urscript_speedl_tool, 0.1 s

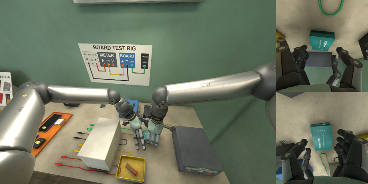R 94 530 291, 1 100 3, -32 3 -95, 84, tips 0 -52 145, 23 50 146, 0 50 147, -23 50 147. L 48 542 310, 55 82 -17, 28 0 96, 83, tips 0 51 145, 23 -98 133, 0 -50 146, -23 -101 131. Base. Camera 594, 0 59 80, 100 0 0

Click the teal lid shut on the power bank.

speedl(in_tool([0.008, 0.002, 0.090, 0.00, 0.00, 0.00]), a=5) # right
rq_move(86) # right
set_thumb([0.000, 0.000, 0.000]) # right
set_index([0.000, 0.000, 0.000]) # right
set_middle([0.000, 0.000, 0.000]) # right
set_ring([0.000, 0.000, 0.000]) # right
speedl(in_tool([0.038, 0.006, 0.068, 0.00, 0.00, 0.00]), a=5) # left
rq_move(88) # left
set_thumb([0.000, 0.000, 0.000]) # left
set_index([0.000, 0.000, 0.000]) # left
set_middle([0.000, 0.000, 0.000]) # left
set_ring([0.000, 0.000, 0.000]) # left
set_base([0.000, 0.000, 0.00])
